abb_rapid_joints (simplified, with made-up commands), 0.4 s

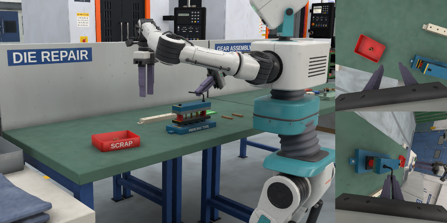R joints 85 50 -90 104 -51 38 39, 485 -13 157, 11 86 -49, 6 49 87, 5. L joints 110 56 -93 89 101 -103 -129, 482 338 198, 0 0 -100, 29 -96 0, 55. Torso joints 375. Base. Camera -593 1431 448, 65 -73 -21, -75 -66 1
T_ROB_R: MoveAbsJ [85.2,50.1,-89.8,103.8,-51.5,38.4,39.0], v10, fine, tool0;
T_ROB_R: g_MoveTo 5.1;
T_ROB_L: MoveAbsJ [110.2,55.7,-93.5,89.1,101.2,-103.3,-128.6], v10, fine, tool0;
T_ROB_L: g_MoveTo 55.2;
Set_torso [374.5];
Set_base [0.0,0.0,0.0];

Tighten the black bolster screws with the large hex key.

T_ROB_R: MoveAbsJ [84.7,49.3,-89.0,102.3,-50.1,40.7,37.0], v20, fine, tool0;
T_ROB_R: g_MoveTo 0.0;
T_ROB_L: MoveAbsJ [110.2,55.7,-93.5,89.2,101.2,-103.3,-128.6], v10, fine, tool0;
